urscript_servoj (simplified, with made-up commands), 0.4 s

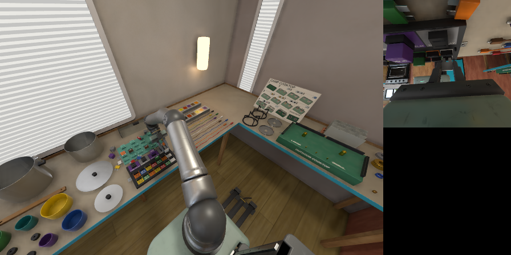R joints 23 71 27 63 -27 103 5, 524 -116 66, -76 1 -65, -1 -100 0, 27. Torso joints 536. Base. Camera -4 97 773, 56 -47 -68, -65 -76 0
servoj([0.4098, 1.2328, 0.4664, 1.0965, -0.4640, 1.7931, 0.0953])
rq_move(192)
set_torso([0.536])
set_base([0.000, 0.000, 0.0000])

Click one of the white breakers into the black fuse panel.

servoj([0.4055, 1.2516, 0.4608, 1.0833, -0.4671, 1.7861, 0.0921])
rq_move(255)
